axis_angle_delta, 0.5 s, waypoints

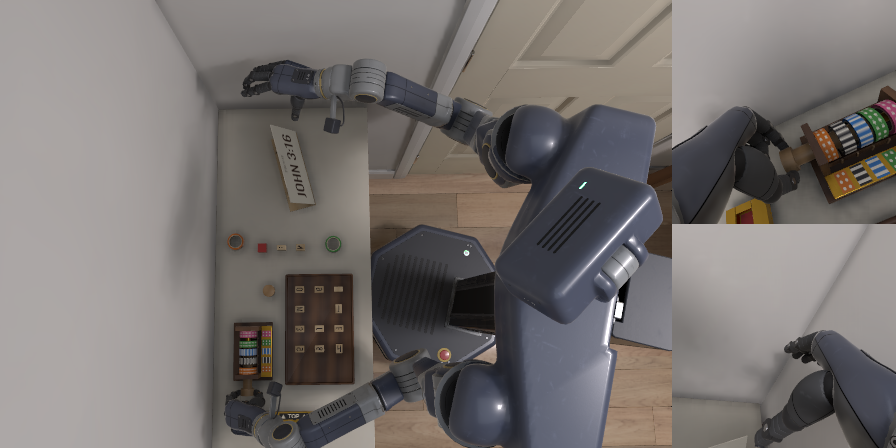R 561 -260 282, 44 20 -88, 90 -12 42, 96, tips 15 -12 123, 21 106 124, 4 106 125, -13 107 122, -28 104 102. L 479 368 42, 8 -27 -96, -96 -27 0, 15, tips 15 -26 124, 16 -67 125, 6 -45 63, -10 -43 56, -22 -42 51. Base. Camera 322 128 1405, 4 -15 -99, -97 -24 0

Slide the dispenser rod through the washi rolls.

right position: 0.0 0.0 0.0; thumb: 0.0 0.0 0.0; index: 0.0 0.0 0.0
left position: -0.1 -0.4 0.2; rotation: 0.75 0.35 0.55 2.1; gripper: 0.0; thumb: 0.3 -1.7 -0.5; index: 0.2 1.6 -0.5; middle: 0.0 0.0 0.0; ring: 0.0 0.0 0.0; little: 0.0 0.0 0.0
base: 0.0 0.0 0.0
